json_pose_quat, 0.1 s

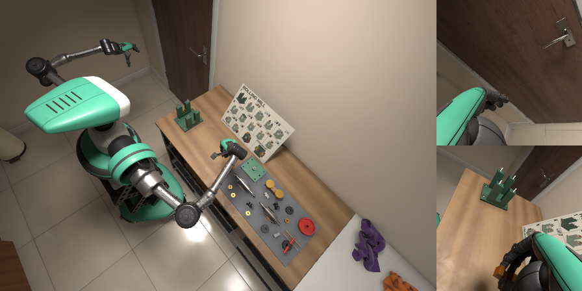R 423 -361 210, -1 -7 -100, 41 91 -7, 11, tips 15 32 125, 24 57 125, 6 58 125, -12 47 86, -23 43 76. L 384 485 258, 18 11 -98, -85 -48 -21, 96, tips 15 12 123, 21 -106 124, 4 -106 125, -13 -107 122, -28 -104 102. Base. Camera 42 -647 1187, 35 31 -88, 76 -64 7
{"right": {"position": [0.423, -0.361, 0.210], "rotation": [0.003, 0.210, 0.977, -0.037], "gripper": 0.011, "thumb": [0.015, 0.032, 0.125], "index": [0.024, 0.057, 0.125], "middle": [0.006, 0.058, 0.125], "ring": [-0.012, 0.047, 0.086], "little": [-0.023, 0.043, 0.076]}, "left": {"position": [0.384, 0.485, 0.258], "rotation": [0.093, -0.859, 0.501, -0.050], "gripper": 0.096, "thumb": [0.015, 0.012, 0.123], "index": [0.021, -0.106, 0.124], "middle": [0.004, -0.106, 0.125], "ring": [-0.013, -0.107, 0.122], "little": [-0.028, -0.104, 0.102]}, "base": [0.000, 0.000, 0.000]}

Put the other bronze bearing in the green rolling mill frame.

{"right": {"position": [0.431, -0.302, 0.212], "rotation": [-0.003, 0.176, 0.983, -0.044], "gripper": 0.000, "thumb": [0.016, 0.042, 0.122], "index": [0.023, 0.052, 0.124], "middle": [0.006, 0.054, 0.123]}}
